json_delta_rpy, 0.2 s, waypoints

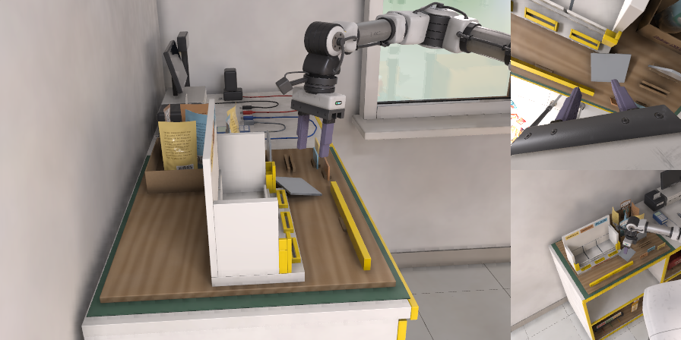R 755 145 123, 7 11 -99, 85 -52 0, 56. Base. Camera 499 1170 527, 32 -86 -40, -94 -34 -3

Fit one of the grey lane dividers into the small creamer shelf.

{"arm": {"position": {"x": -0.3, "y": -13.1, "z": -7.4}, "rotation": {"roll": -11.1, "pitch": 7.1, "yaw": 39.3}, "grip": 0.67}}
